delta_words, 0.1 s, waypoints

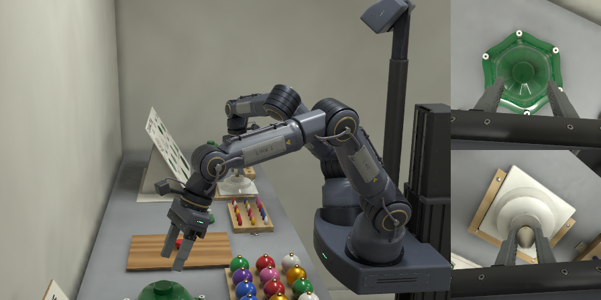R 42 586 1941, 0 100 0, 69 0 -73, 24. L -115 532 1099, -37 91 -17, -42 0 91, 62. Base. Camera 1524, 0 26 97, 100 0 0

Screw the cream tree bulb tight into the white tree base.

R right 0 cw 39 close 2 L away 1 tipaway 0 B500500500
